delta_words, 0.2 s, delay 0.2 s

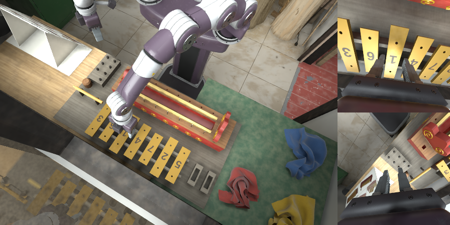R -259 659 584, 1 100 0, 43 0 -90, 26. L -140 795 218, -7 99 -12, 87 0 -49, 50. Base. Camera 1675, 4 93 35, 100 -5 0

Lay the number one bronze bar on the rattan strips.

R right 0 L left 3 down 20 near 5 tipaway 0 B500500500
